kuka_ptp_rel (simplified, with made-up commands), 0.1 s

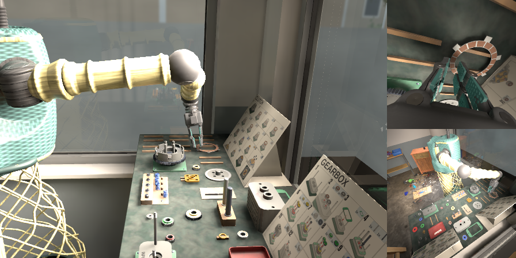R joints 101 32 60 95 -93 -82 1, 778 -195 39, 0 -34 -94, 87 -46 17, 21. Torso joints 692. Base. Camera -70 -1436 640, 52 79 -33, 84 -54 3

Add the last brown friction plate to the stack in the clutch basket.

PTP_REL {A1 -0.13, A2 -0.07, A3 -0.01, A4 -0.08, A5 -0.08, A6 0.07, A7 0.04}
